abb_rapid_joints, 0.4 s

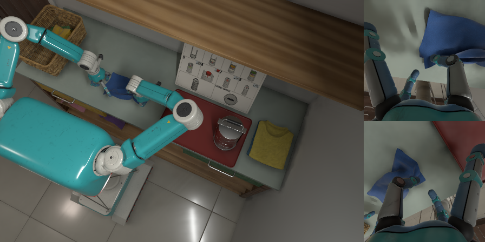R joints 100 62 -95 126 86 -68 -98, 404 -184 99, 19 2 -98, -98 -7 -19, 29, tips 0 -21 123, 95 0 109, 0 21 123, -95 0 109. L joints 120 35 -116 108 -69 49 48, 405 74 75, 4 -1 -100, 83 -56 4, 36, tips 0 25 123, 96 0 108, 0 -25 123, -96 0 109. Torso joints 379. Base. Camera -44 -583 1330, 31 14 -94, 40 -92 0
T_ROB_R: MoveAbsJ [100.3,61.8,-94.7,126.3,85.8,-68.3,-98.3], vmax, fine, tool0;
T_ROB_R: g_MoveTo 28.5;
T_ROB_R: Set_thumb [0.0,-21.1,123.1];
T_ROB_R: Set_index [95.4,0.0,109.3];
T_ROB_R: Set_middle [0.0,20.9,122.9];
T_ROB_R: Set_ring [-95.4,0.0,109.3];
T_ROB_L: MoveAbsJ [119.6,34.7,-115.6,108.3,-69.1,49.2,47.9], vmax, fine, tool0;
T_ROB_L: g_MoveTo 36.4;
T_ROB_L: Set_thumb [0.0,24.8,123.0];
T_ROB_L: Set_index [96.1,0.0,108.4];
T_ROB_L: Set_middle [0.0,-25.0,123.0];
T_ROB_L: Set_ring [-96.1,0.0,108.6];
Set_torso [378.6];
Set_base [0.0,0.0,0.0];

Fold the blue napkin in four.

T_ROB_R: g_MoveTo 28.9;
T_ROB_R: Set_index [96.8,0.0,107.7];
T_ROB_R: Set_middle [0.0,21.7,122.9];
T_ROB_R: Set_ring [-96.8,0.0,107.7];
T_ROB_L: MoveAbsJ [118.0,34.5,-114.1,106.1,-68.4,51.5,40.0], vmax, fine, tool0;
T_ROB_L: g_MoveTo 36.6;
T_ROB_L: Set_thumb [0.0,24.9,123.0];
T_ROB_L: Set_index [95.9,0.0,108.8];
T_ROB_L: Set_middle [0.0,-24.7,123.0];
T_ROB_L: Set_ring [-96.6,0.0,108.6];
